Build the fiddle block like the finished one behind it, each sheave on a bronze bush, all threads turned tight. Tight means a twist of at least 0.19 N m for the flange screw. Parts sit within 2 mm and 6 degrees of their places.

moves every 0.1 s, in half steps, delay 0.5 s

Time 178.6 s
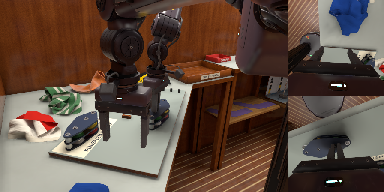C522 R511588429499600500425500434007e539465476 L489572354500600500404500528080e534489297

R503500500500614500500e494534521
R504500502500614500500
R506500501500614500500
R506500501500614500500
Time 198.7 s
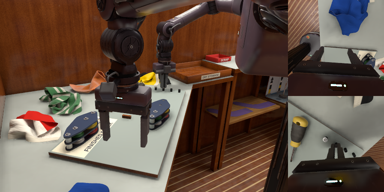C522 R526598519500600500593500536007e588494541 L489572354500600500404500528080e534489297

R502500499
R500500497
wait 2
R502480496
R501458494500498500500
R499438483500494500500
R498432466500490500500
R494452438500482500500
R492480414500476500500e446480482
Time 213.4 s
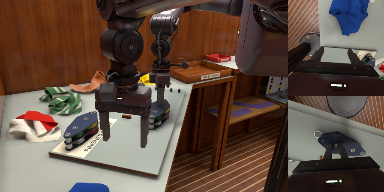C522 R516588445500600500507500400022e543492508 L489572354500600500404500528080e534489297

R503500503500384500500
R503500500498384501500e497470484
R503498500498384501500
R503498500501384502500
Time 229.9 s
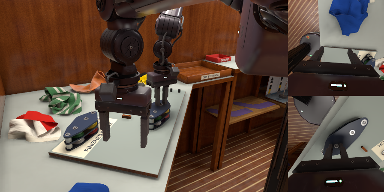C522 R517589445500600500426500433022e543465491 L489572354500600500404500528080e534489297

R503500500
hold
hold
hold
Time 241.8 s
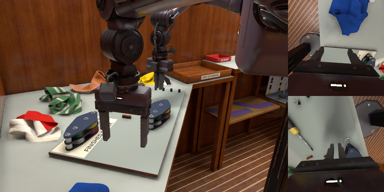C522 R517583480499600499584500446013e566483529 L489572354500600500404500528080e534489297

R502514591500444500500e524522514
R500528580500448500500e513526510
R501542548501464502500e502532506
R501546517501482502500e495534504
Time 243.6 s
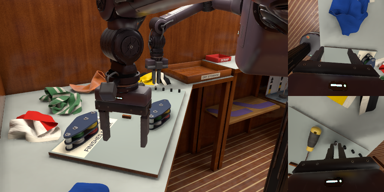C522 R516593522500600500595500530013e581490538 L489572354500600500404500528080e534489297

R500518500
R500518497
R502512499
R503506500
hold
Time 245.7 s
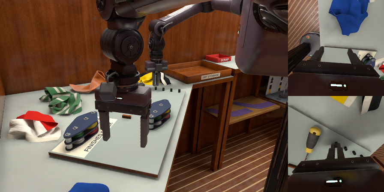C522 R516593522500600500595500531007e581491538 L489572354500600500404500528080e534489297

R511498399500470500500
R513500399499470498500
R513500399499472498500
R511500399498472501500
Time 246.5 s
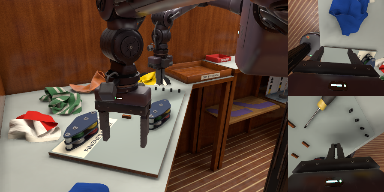C522 R519583482500600500575500566007e568485532 L489572354500600500404500528080e534489297

R508512450498482501500e465508464
R505508475498490501500
hold
hold
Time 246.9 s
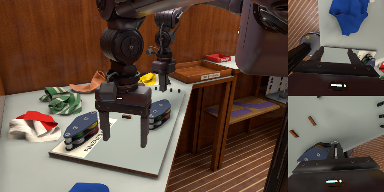C522 R521583463500600501561500579007e555484521 L489572354500600500404500528080e534489297

hold
hold
hold
hold
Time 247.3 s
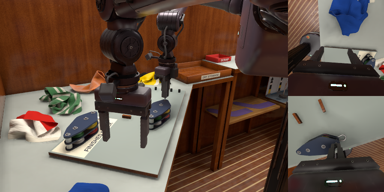C522 R522585456499600500554500584007e550485517 L489572354500600500404500528080e534489297

hold
hold
hold
hold
R503500503
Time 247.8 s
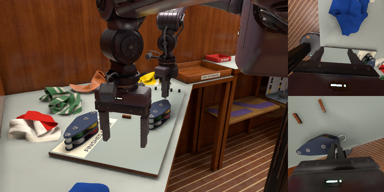C522 R522585456500600500554500584007e550485517 L489572354500600500404500528080e534489297

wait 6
R503506500
R503514500
R501516502
R501512502
hold
hold
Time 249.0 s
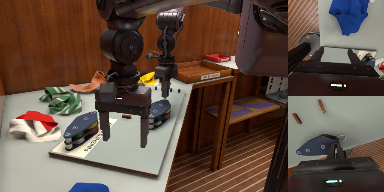C522 R522586456500600500554500584007e550485517 L489572354500600500404500528080e534489297

R503502500500550500500
R503502500500600500500
R503502500499616498500e502522509
R503502500497616500500
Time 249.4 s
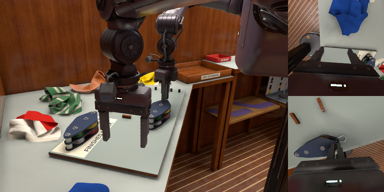C522 R522588456499600500554500584007e550487516 L489572354500600500404500528080e534489297

R503502500500618500500e501512504
R503502500500620500500e497498497
R501500502500618500500
R501500502500618500500e499502498
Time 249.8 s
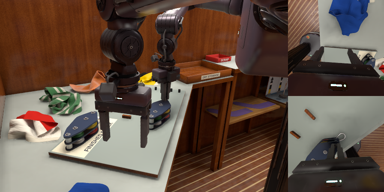C522 R522588456500600500596500530007e550490518 L489572354500600500404500528080e534489297

R501500502500618500500e497496497
R501500502500618500500
R501500502498618501500e503518503
R501500502498610501515
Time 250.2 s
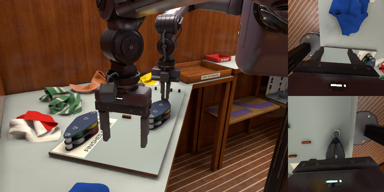C522 R522588456500600500588500453007e550492518 L489572354500600500404500528080e534489297

R501500502500568500500
R501500502500522500500
hold
hold
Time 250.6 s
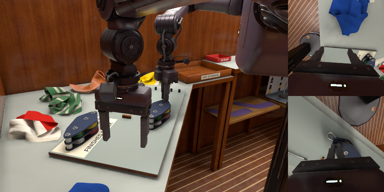C522 R522588456500600500518500402007e551493518 L489572354500600500404500528080e534489297

hold
hold
hold
hold
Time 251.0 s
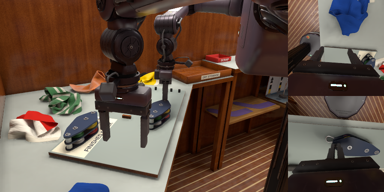C522 R522588456500600500488500401021e551495519 L489572354500600500404500528080e534489297

R503498500500450500500
R503498500500402500500e496480495
R503498500500386500500
R503498500500384500500e496476495
R503500500500382500500
R503500503500382500500e497478493
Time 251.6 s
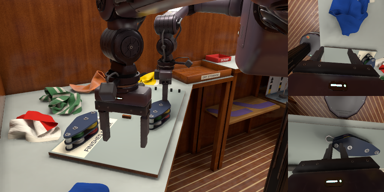C522 R522588456500600500493500400022e551494519 L489572354500600500404500528080e534489297

R501500502498384501500
R503498500498384501500e498474491
R504498502500382500500
R501498502501382502500
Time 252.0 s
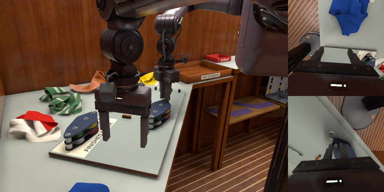C522 R522588456500600500572500431022e550489517 L489572354500600500404500528080e534489297

R501500502500384500500e495472484
R504500502500384500500
R503498500500382500500
R504498502500382500500
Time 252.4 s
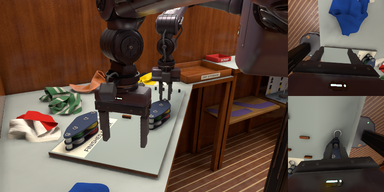C522 R522588456500600500599500514022e549484515 L489572354500600500404500528080e534489297

R501498502498384501500e498472481
R501500502498384501500
R503498500500382500500
R504498502500382500500e498486488
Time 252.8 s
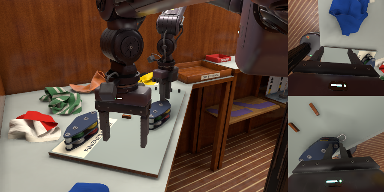C522 R522589456500600500551500586022e549478512 L489572354500600500404500528080e534489297

R501500502500384500500e498494494
R501500502500384500500e497500497
R501498502500382500500e499500498
R503498500500382500500e500504503
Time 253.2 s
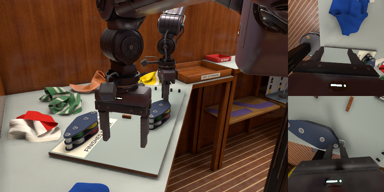C522 R522589456500600500465500594022e548472508 L489572354500600500404500528080e534489297

R503498500500384500500
R503500500500384500500
R503500500500382500500
R504500502500390500478
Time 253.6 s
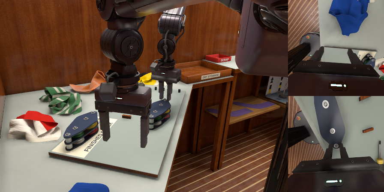C522 R522589456500600500405500531022e548471507 L489572354500600500404500528080e534489297

R504498502500434500500
R503498500500478500500
hold
hold
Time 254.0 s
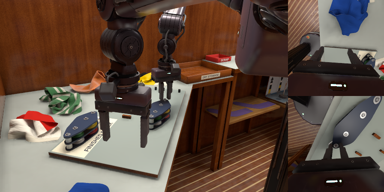C522 R522589456500600500417500445022e548468505 L489572354500600500404500528080e534489297

hold
hold
hold
hold
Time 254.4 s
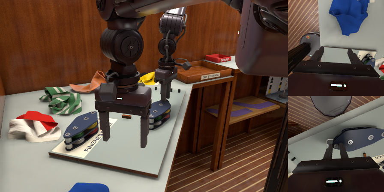C522 R522588456500600501446500416022e548466503 L489572354500600500404500528080e534489297

hold
hold
hold
R503500503498548501500
R503500503498598501500
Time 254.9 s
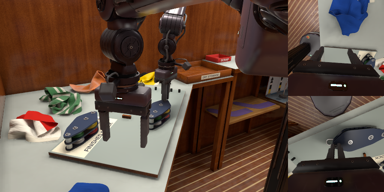C522 R522588456500600501446500416008e548466503 L489572354500600500404500528080e534489297

R503500503500614500500
R503500503500614500500
R503500503500616500500
R504500502500616500500
R504500502500616500500e500522513
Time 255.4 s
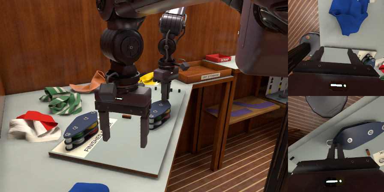C522 R522588456499600500419500441007e548469506 L489572354500600500404500528080e534489297

R503500500500616500500
R503500500500614500500
R503500500498614501500
R503500500498614501500
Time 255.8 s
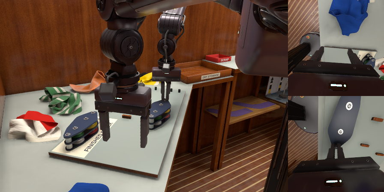C522 R522588456500600500403500525007e549476511 L489572354500600500404500528080e534489297

R503498500500614500500e499522506
R503498500500616500500
R503498500500616500500
R502498499500616500500
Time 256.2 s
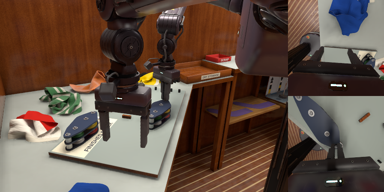C522 R522588456500600500458500591007e549482514 L489572354500600500404500528080e534489297

R502498499500616500500e500518503
R502498499500614500500
R500498500500614500500
R500498500498616501500e501510502
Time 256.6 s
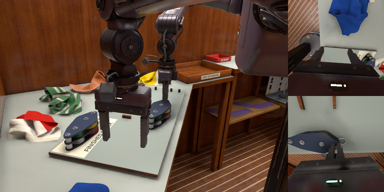C522 R522588456500600500543500590007e550487517 L489572354500600500404500528080e534489297

R503498500498616501500e499494496
R503498500500616500500
R502498499500616500500e496502495
R500498500500614500500e496494495
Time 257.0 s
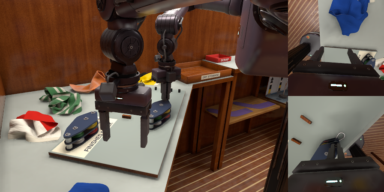C522 R522588456500600500597500524007e550492518 L489572354500600500404500528080e534489297

R500498500500614500500
R503498500500616500500e503518507
R503498500498608501515
R504498502498566501500
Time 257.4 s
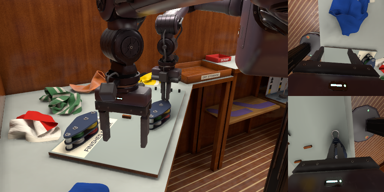C522 R522589456500600500580500440007e550492518 L489572354500600500404500528080e534489297

R504498502500522500500
R504498502500504500500
R501500502
R501500502
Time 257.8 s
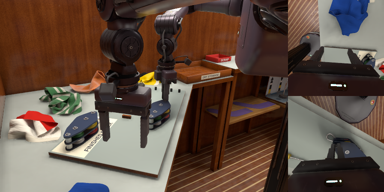C522 R522589456500600500506500400007e551495519 L489572354500600500404500528080e534489297

hold
hold
R503498500500450500500e496486495
R503498500500400500500
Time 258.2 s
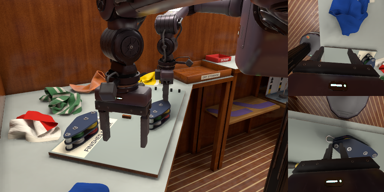C522 R522588456500600500496500400022e551495519 L489572354500600500404500528080e534489297

R501500502500384500500
R501500502500384500500e494478489
R501498502500382500500
R503498500500382500500
R503500500498384501500e497474490
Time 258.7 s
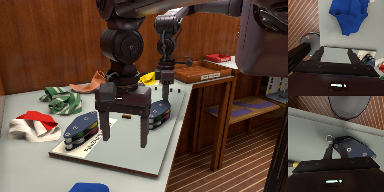C522 R522588456500600500523500403022e551493518 L489572354500600500404500528080e534489297

R504500502498384501500
R503498503500382500500
R501498502501382502500
R500498500500384500500e496474488
